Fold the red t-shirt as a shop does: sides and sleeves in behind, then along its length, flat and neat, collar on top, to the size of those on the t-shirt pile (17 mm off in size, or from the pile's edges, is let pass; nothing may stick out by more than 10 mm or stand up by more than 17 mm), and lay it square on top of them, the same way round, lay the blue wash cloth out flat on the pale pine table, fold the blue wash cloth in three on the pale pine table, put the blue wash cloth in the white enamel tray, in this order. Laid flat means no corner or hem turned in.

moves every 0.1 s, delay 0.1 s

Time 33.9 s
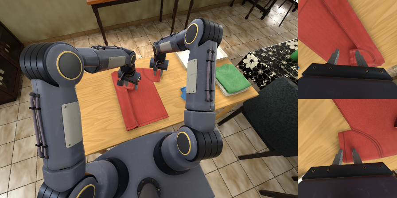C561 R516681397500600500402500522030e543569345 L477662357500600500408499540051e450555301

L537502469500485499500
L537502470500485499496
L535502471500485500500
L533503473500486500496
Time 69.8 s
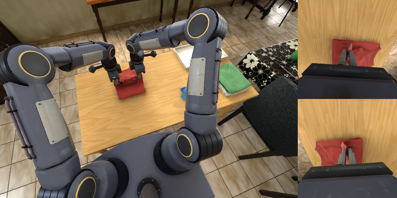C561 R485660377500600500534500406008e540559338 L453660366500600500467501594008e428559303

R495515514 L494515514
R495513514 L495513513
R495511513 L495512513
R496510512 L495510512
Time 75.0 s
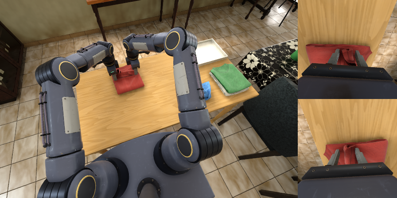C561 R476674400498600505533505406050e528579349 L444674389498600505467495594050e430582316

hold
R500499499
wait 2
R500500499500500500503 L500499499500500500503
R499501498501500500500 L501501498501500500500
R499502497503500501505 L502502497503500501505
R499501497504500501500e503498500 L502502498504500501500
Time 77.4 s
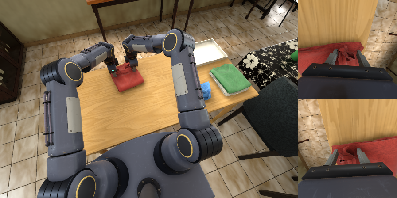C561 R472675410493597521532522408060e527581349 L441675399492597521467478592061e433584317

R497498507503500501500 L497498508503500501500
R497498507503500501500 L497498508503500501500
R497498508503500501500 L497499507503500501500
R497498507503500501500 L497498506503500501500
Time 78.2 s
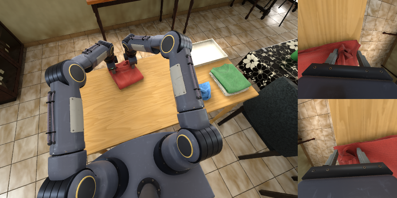C561 R470675417490595529531531410060e525583350 L438675406490595529468470590061e434586318

R498496504 L498496505
R498492504 L498493504
R498488504 L498489503
R498486503 L499486502
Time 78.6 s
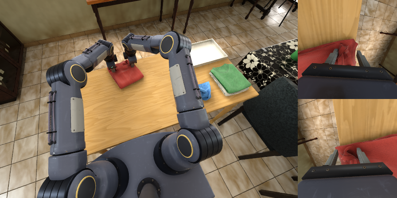C561 R469673419489595531531532411060e524583350 L438673408489595530468468589061e434587318

R500485501 L499485501
R501485498498500499500 L500485498498500499500
R502486495496499498500 L500485495496500498500
R504487493495500498500 L501487492495500498500
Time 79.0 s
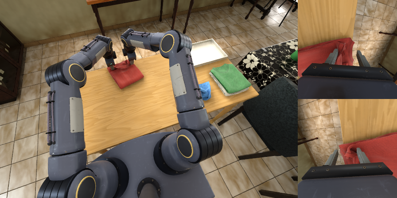C561 R469668420490595530531531410060e524582349 L437668409490595529468469590061e434586318

R506487491495500499500 L501487490495500499500
R507487489495500499500 L502487486495500499500
R508487486495500498500 L502487483496500498500
R510487484495500498500 L501487480495500498500
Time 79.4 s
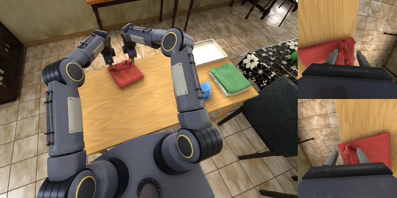C561 R471663417492597523532524409060e526579348 L438662405492597522468476592061e433583317

R511487482496500498500 L501487479495500498500
R513487480495500498500 L503487476495500498500
R513487477495500498500 L503487474495500498500
R514486475495500498500 L503486471495500498500
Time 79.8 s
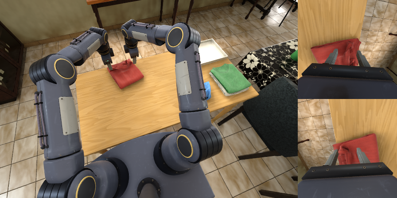C561 R475658410494598516533517407060e530573346 L439657397494599516467483593061e430576313

R515487475495500498500 L503487471495500499500
R510492483 L503492480
hold
hold
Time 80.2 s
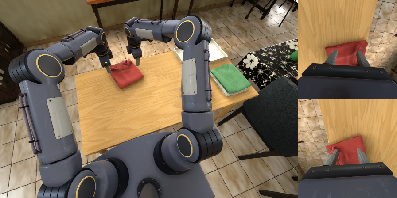C561 R481653401497599510533511406060e535567343 L440653387496599510467489594061e428567308

hold
hold
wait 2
R500498498
hold
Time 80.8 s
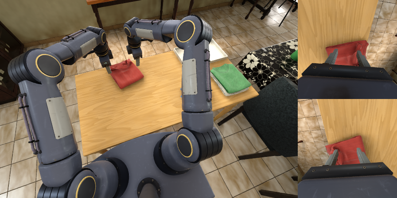C561 R480653401497599510533511406060e535567343 L440653387496599510467489594061e428567308

hold
hold
R505500499 L502499499500496499500
R510500499499500500503e508503502 L504499499500493499500
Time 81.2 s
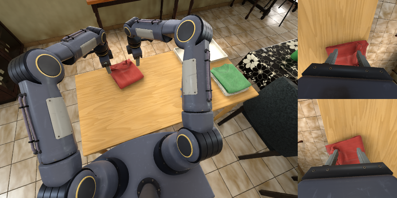C561 R481653401497599510533511406060e535566343 L440653387496599510467489594061e428567308

R514499500e511502502 L506499500500491499500
R515499499499500500504 L506500500500489499503
R517499499 L506500500500488499500
R517499498499500499500 L507500499500487499504
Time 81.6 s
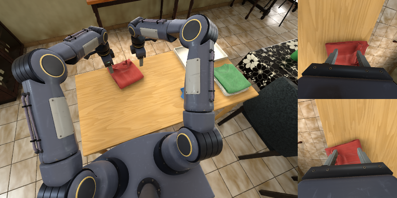C561 R486653401497600509533509406064e539566343 L442653387496600509453490588061e430568309

R519499499 L508500499500487499500
R519500498499500499504 L507501500499486499500
R520500498498500500500 L507501500499485499500
R519499497498500500500 L508502499500485499504
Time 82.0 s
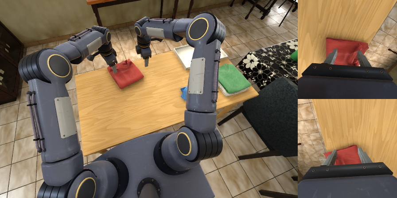C561 R494653401498600507533508406068e543565342 L445654388496600507437492577065e433568310

R519499496 L508502499500484499500
R519499496499500499505 L508502499499484499500
R520500496 L508502500499483499500
R519500495498500499500 L509503500500482499504
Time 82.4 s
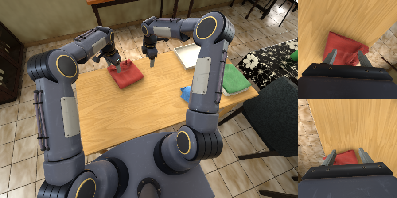C561 R502653400498600505533505406073e548563341 L449655388496600505421493560069e436570311

R518499495498500499500 L508504500500482499500
R518499494498500499505 L508505500500482499500
R516500493 L508505500500481499500
R515500492498500499500 L508505500500481499504
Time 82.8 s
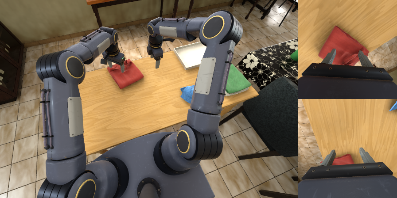C561 R510653398499600503533503406078e553562339 L452657388496600504408495538073e440572313

R513499491 L508506499499481498500
R511500490498500499500 L508506500499481498500
R510500490 L507506500500481499500
R508500489500500500503 L507507500500481499504
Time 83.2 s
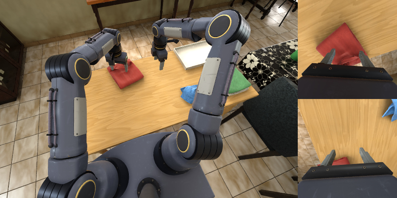C561 R515654395500600500533500406078e556560337 L456660389497600502401497510077e443574314

R508500489 L506506500500481498500
R508500489 L507507500500481498500
R508500489 L506507500500482499500
R507500489 L506508501500481499504
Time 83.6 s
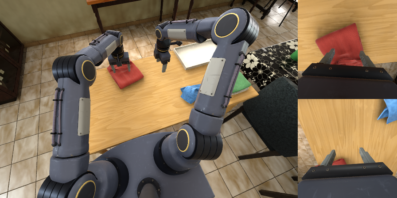C561 R519654391500600501533501406081e559558335 L459663389498600501401499483081e446577315

R507500488 L506508501499482499500
R507501488 L506509500499483499500
R507500488 L505510500500486499500
R506500489 L505513501501489499504
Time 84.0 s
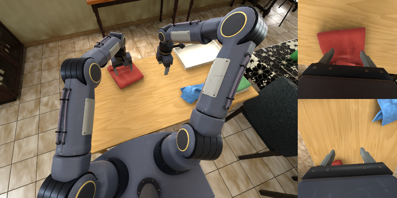C561 R522655387500600501533501406081e561556332 L461667390499600499409499459085e449581317

R505501488 L504515501501491500500
R505501489 L504516500500492500500
R505500489 L502514500500493500500
R505500489 L501512499500494500500
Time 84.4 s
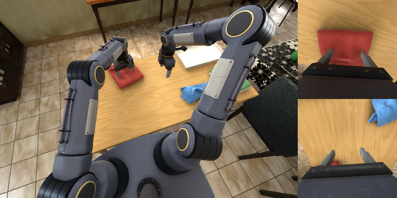C561 R524655382500600501533500406081e563553329 L463673391500600500415500447089e450585318

R504500489 L500509499
R503500490 L500507499
R503500490 L499506499
R503500491 L499504499
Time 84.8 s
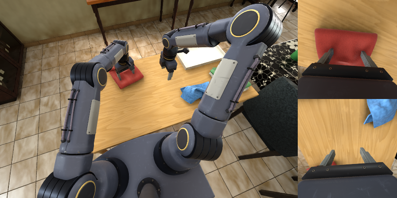C561 R526656379500600501533500406081e564552327 L463677391500600500417500444089e451588319

R503500491 L500503498
R502500493 L500502498
R501500495 L500501499
hold
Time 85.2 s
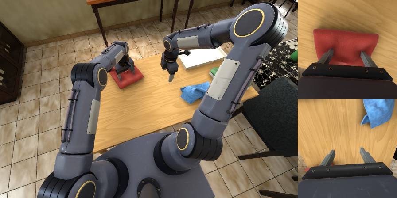C561 R527656376500600500533500406081e565550325 L463678391500600500417500444089e451589320

hold
L499500498
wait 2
L500500498
hold
L501500497
L501500496
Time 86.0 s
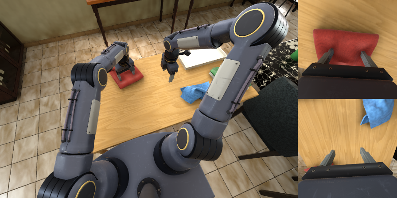C561 R527656376500600500533500406081e565550325 L463679391500600500417500444089e451589320

L501500495
L501500495500501500500
L502500494500503500500
L502500492500504500500
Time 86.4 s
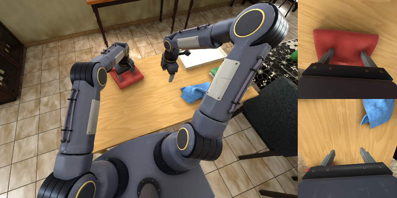C561 R527656376500600500533500406081e565550325 L464679390500600500417500444089e451587319

L502500490500505500500
L502500490500505500500
L503500489500505500500
L503500488500505500500
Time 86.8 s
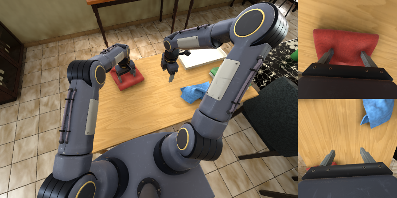C561 R527656376500600500533500406081e565550325 L465679387500600500413500450089e451584318

L504499487500505500500
L504500487500505500500
L503500487499505500500
L503500487499505500500
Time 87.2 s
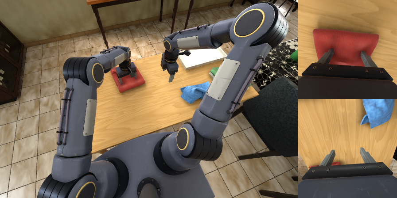C561 R527656376500600500533500406081e565550325 L467679382500600501410500456089e451579316

L503500487500506500500
L503500487500508500500
L503500488500511500500
L502500488500514500500
